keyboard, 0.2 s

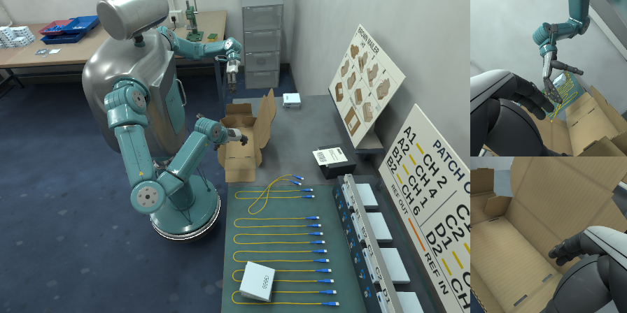R -74 712 730, -20 93 30, 92 8 38, 96, tips 15 -12 123, 21 106 124, 4 106 126. L -58 642 1026, 1 89 -46, -3 46 89, 60, tips 15 -9 124, 21 -84 125, 4 -85 126. Base. Camera 1621, -5 73 68, 100 7 0

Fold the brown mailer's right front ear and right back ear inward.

R> d7 f6 s24 i7 q1 j2 x1 L> d7 f2 s38 i7
